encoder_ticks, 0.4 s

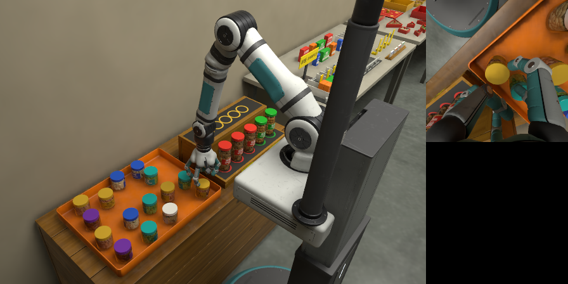R joints 0 48 122 -2 10 5, 460 2 115, 0 -1 -100, 100 -5 0, 63, tips 0 28 100, 43 -14 147, 27 36 146, -27 36 146, -43 -14 147. Torso joints 781. Base. Camera -261 839 1141, 50 -62 -61, -76 -65 4
2043,2589,3436,2027,2166,2109,63,0,28,100,43,-14,147,27,36,146,-27,36,146,-43,-14,147,781,0,0,2048

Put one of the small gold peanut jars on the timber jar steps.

2044,2625,3417,2030,2149,2103,63,0,28,100,43,-14,147,27,37,147,-27,37,146,-44,-14,147,781,0,0,2048
